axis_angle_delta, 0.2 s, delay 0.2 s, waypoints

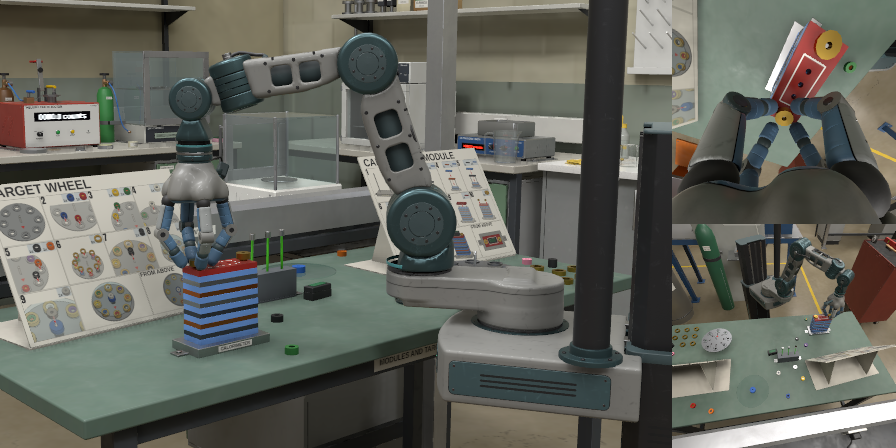R 584 110 1022, 0 0 -100, -67 75 0, 30, tips 0 -25 158, 25 0 158, 0 25 157, -25 0 158. Base. Camera -112 1550 1342, 30 -94 -16, -95 -30 1

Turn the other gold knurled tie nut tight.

position: 0.0 0.0 0.0; rotation: 0.09 -0.11 -0.99 0.3; gripper: 2.1; thumb: 0.0 0.5 0.0; index: -0.6 0.0 0.0; middle: 0.0 -0.5 0.0; ring: 0.6 0.0 0.0
base: 0.0 0.0 0.0
